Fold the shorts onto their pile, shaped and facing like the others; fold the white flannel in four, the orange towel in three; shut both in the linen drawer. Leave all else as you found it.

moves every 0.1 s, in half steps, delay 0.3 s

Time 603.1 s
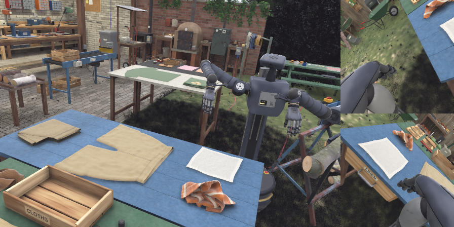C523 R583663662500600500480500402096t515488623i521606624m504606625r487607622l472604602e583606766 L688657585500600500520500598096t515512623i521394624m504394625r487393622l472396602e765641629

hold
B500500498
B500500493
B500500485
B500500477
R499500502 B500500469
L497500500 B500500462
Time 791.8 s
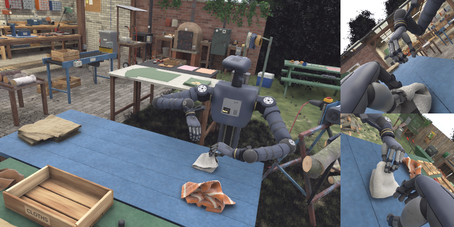C523 R554686591506598480528479406034t515522624i521572625m504572625r487572621l472574609e492665681 L576694561444575535563567459002t516465625i522447626m505448626r487452622l472451609e686677569

hold
hold
L503504500e503498500
L506510499e504500501
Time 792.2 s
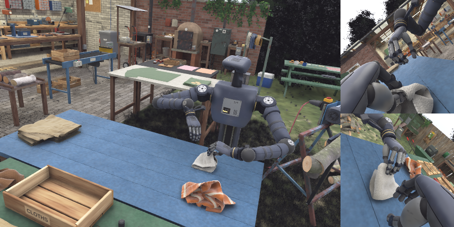C523 R554686591506598480528479406034t515522624i521572625m504572625r487572621l472574609e492665681 L574693562444575536562567459002t516465625i522447626m505448626r487452622l472451609e684677568

L509516497e506502502
L512520496
L513522495
L513524495
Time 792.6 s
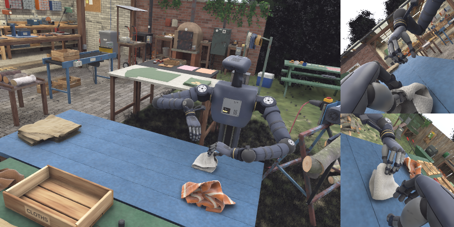C523 R554685591506598480528479406034t515522624i521572625m504572625r487572621l472574609e492665681 L575694562443574535562567459002t516465625i522447626m505448626r487452622l472451609e685677568

L513526495
L513526495
L512522494
L511520495
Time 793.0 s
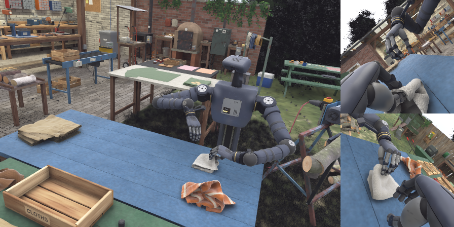C523 R554686591506598480528479406034t515522624i521572625m504572625r487572621l472574609e492665681 L578700561443574535562567459002t516465625i522447626m505448626r487452622l472451609e686679570

L509516497
L507514497
hold
hold
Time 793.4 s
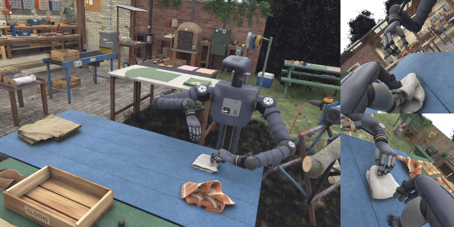C523 R554686591506598480528479406034t515522624i521572625m504572625r487572621l472574609e492665681 L580704560443574536562567460002t516465625i522447626m505448626r487452622l472451609e687681571

hold
Lt504460479i496525488m500511494r500499500l500498500
L500502500t501478491i498507497m499501497r500491501l499492501
Lt499500498i499492499m499489499r500487500l499483501
Lt499509499i499486499m499487499r500484501l500480500
Lt499512500i499486498m499487499r501490499l501486499
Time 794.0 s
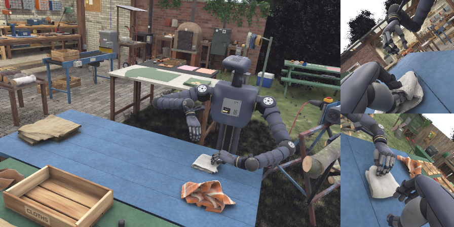C523 R554686591506598480528479406034t515522624i521572625m504572625r487572621l472574609e492665681 L581705560443574536562567459002t516465625i522447626m505448626r487452622l472451609e688682571

Lt500511501i499489498m499491500r500492500l501494499
Lt500504500i500496499m500497500
Li500501500m500501500
Lt500499500
